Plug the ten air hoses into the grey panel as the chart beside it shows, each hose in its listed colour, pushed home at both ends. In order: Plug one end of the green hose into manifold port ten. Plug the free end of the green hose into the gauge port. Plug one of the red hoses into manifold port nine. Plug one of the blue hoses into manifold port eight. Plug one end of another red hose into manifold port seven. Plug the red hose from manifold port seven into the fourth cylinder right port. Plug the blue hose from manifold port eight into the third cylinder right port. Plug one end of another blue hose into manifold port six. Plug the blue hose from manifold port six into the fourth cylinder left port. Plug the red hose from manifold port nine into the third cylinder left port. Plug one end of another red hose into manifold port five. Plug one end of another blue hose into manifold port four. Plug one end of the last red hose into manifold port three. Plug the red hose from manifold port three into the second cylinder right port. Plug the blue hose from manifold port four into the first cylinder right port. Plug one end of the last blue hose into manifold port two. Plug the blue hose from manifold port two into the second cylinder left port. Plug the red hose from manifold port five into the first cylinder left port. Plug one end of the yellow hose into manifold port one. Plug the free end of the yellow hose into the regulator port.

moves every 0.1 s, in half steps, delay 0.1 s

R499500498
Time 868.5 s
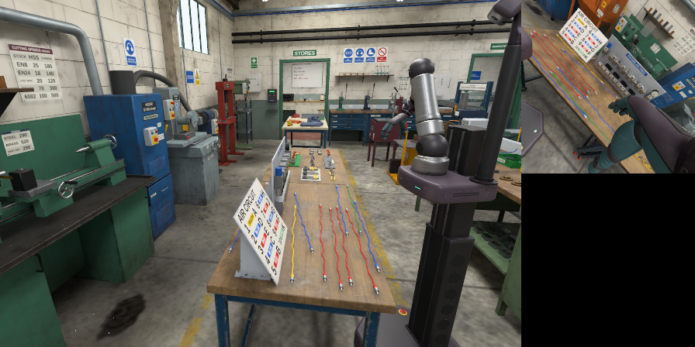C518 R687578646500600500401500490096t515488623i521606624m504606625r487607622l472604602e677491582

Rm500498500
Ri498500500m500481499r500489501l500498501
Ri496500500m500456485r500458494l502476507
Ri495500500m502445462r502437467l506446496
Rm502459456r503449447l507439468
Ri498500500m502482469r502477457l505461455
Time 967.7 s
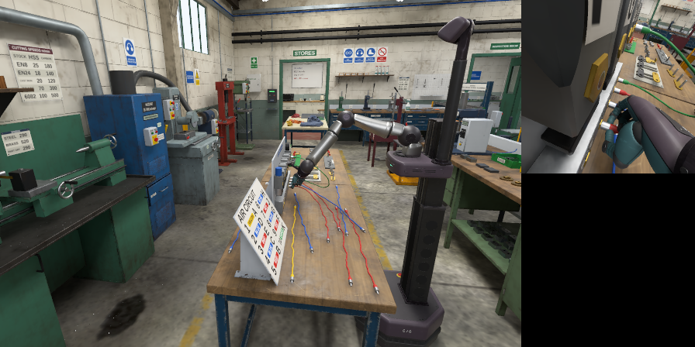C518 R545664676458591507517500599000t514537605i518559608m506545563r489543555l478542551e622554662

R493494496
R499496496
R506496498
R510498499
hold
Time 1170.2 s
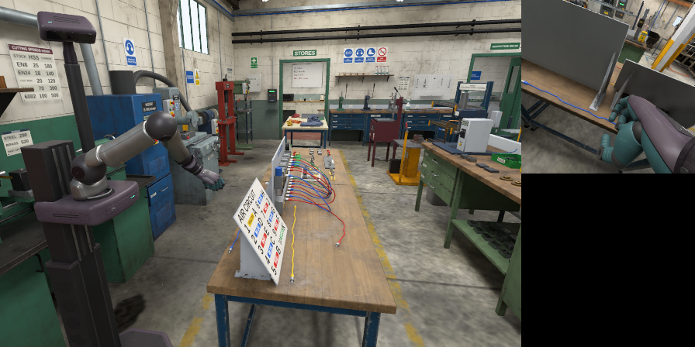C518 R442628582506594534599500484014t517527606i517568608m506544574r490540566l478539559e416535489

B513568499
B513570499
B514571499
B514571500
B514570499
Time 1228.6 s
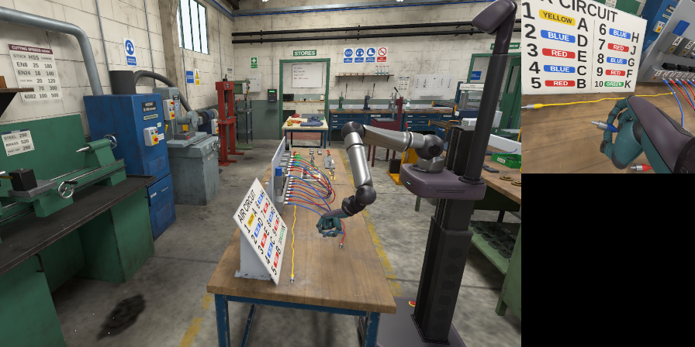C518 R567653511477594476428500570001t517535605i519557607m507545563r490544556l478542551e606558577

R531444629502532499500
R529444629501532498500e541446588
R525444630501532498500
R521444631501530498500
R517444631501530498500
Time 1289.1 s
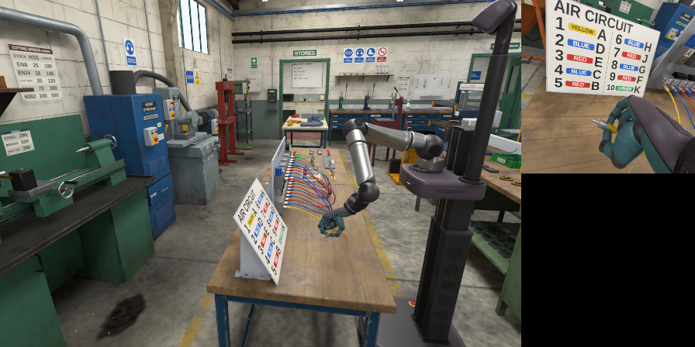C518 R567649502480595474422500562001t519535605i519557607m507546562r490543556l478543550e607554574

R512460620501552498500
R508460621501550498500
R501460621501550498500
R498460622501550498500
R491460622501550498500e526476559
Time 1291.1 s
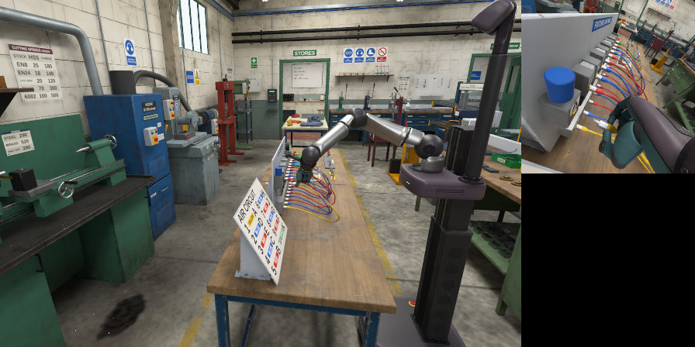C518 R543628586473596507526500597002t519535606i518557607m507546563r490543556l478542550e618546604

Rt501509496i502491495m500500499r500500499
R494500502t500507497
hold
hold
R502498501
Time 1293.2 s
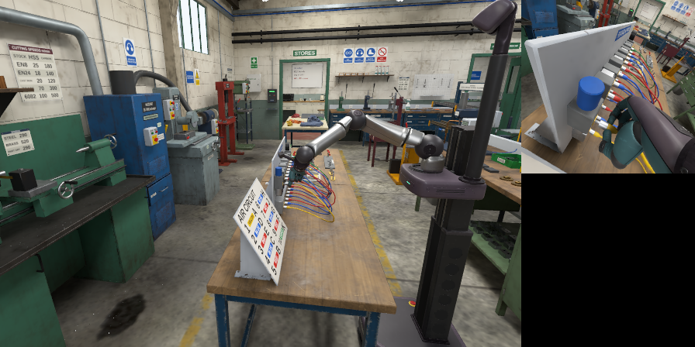C518 R534628588472596504513500599002t518535605i519557607m507546563r489543556l478543550e616547603

Rt503519490i504482488
Rt503518490
Ri504482488
hold
Rt503521487i505479485
R496498501501502502500t503523485i505478483
R494498500t504524485i506477483
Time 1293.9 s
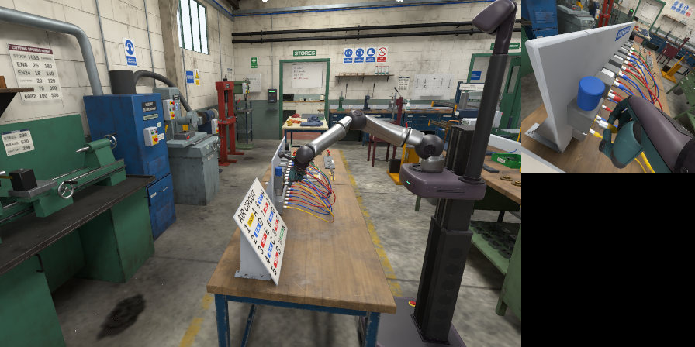C518 R534628588472596504513500599001t519536605i519558607m507546563r489543556l478543550e616547603

R488498502
R484498501501502502500t504524485
R482496501
R477496501
R475496501
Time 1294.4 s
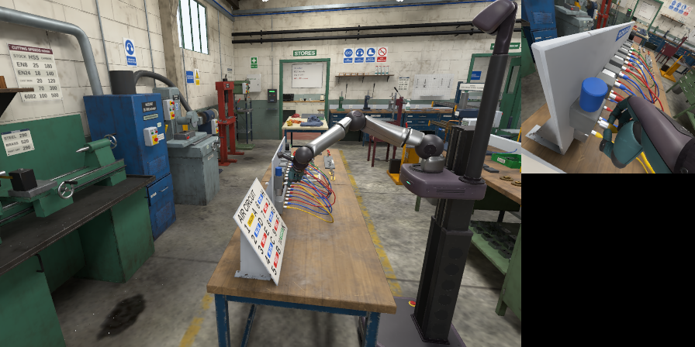C518 R533628588471596505515500599001t518536605i518558607m507546563r489543556l478543550e615548601

R475496501t504524484i506476483
hold
hold
hold
hold
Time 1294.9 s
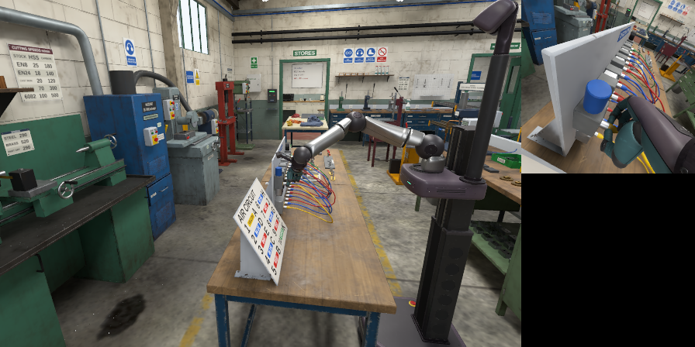C518 R531628588471596505516500599000t517537605i518558607m507546563r489543556l478543550e615550600

hold
R492496500
R498496501
R506498498
R512498498
hold
R510498499
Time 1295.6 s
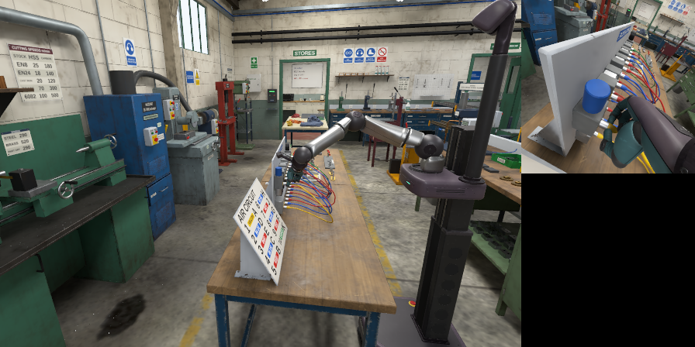C518 R532628588470595505515500599000t518537605i518558608m507546563r489543556l478543550e615548601

Rt502520487i505479486m500500499r500501499
Rt502519488
Rt502522485i505478484
Rt503524483i506476482
R506498498t501513492i503486492
R504498499t500499500i500499500
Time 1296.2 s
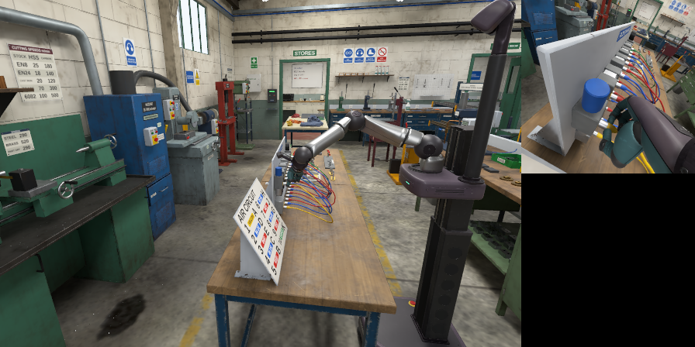C518 R532628588471595505515500599000t519536606i518558608m507546562r490544555l478543550e616548602

R502498499t500498500i500502500
Rt500496501i500504500
R502496501t499490500i499510499m500499503r500498502l500499502
R504490501t497484501i498517499m500499506r500499503
R513480500t498488501i498513499r500498506l500498504
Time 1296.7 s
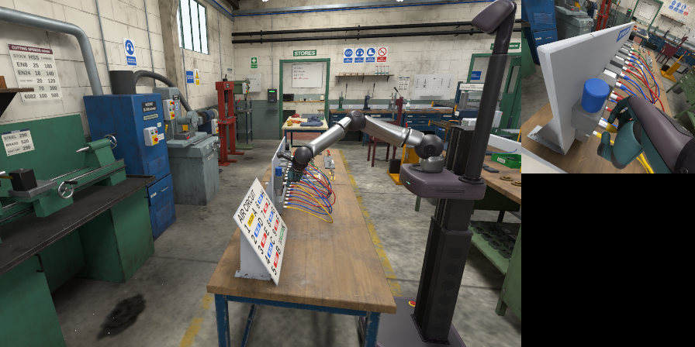C518 R532628588471596505515500599012t518528606i518566608m507545563r490543557l478542551e616548601

R526468496t499494500i499506500m500500506r500499504l501498506e515480516
R548458492m500500506r501497504l501499503
R569454487i500499500r500498504l501500502
R592454480i500499500m500499504r500499503l500500502
R608456469r500500502
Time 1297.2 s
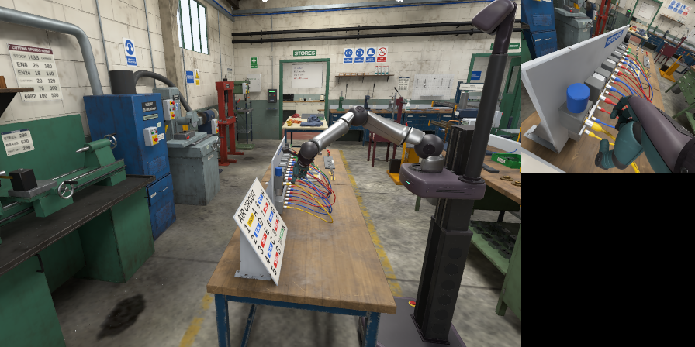C518 R540621586470595505515500599026t517519607i516575607m507544572r490539564l478540556e619543605

R617460458r500501502
R622464448l501500501e541448512
R625468443e536454508
R626470439
R626470439l500499501
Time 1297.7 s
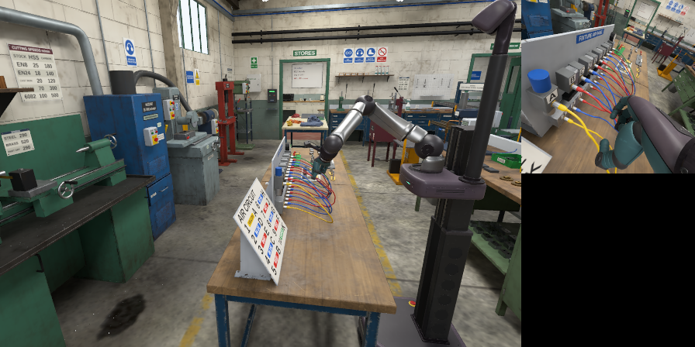C518 R564613577470595505515500599025t517519607i516574607m507543574r490540566l479540559e628531608

R625470437
R625470437
R625470437e529448470
R622470440e534440460
R613472445
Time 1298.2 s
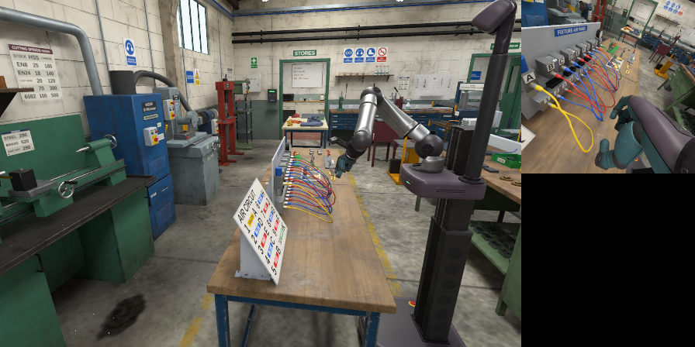C518 R590607564470595505515500599025t517519607i516574607m507543574r490540566l478539560e634521605

R592476453
R569484466
R544490478
hold
hold
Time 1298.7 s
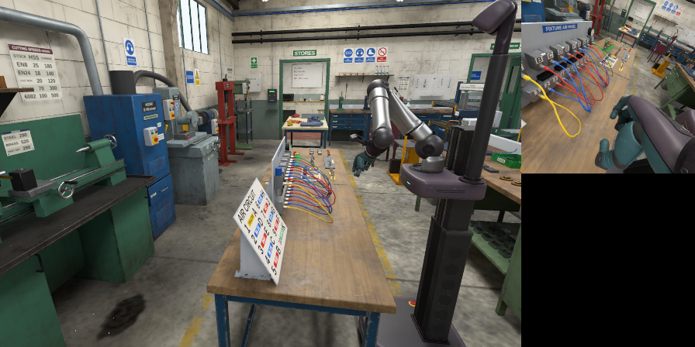C518 R605603555470595505515499599025t517519607i516574607m507543574r490540566l478539560e639512599

hold
hold
hold
hold
hold
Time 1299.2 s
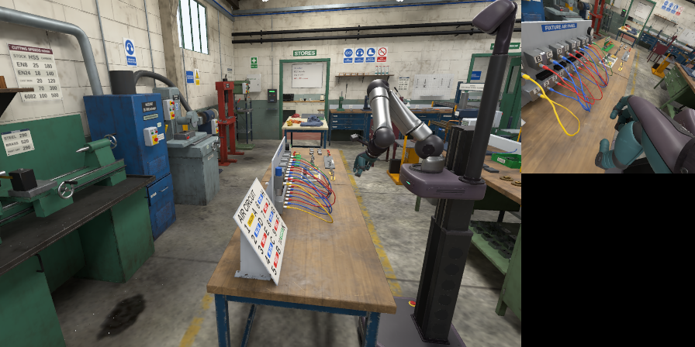C518 R606603555471595505515500599025t517519607i516574607m507543574r490540566l478539560e639512598

hold
hold
hold
hold
hold
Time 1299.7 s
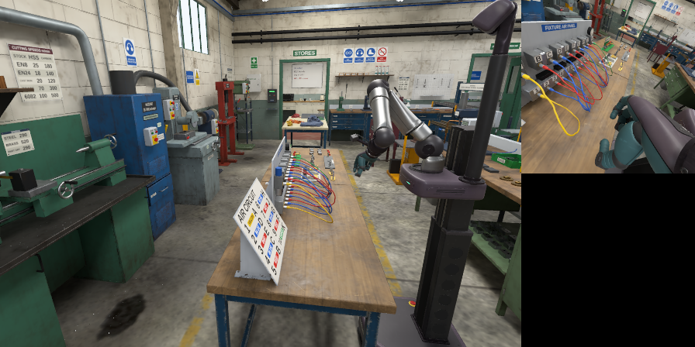C518 R606603555471596505515500599025t517519607i516574607m507543574r490540566l478539560e639512598

done
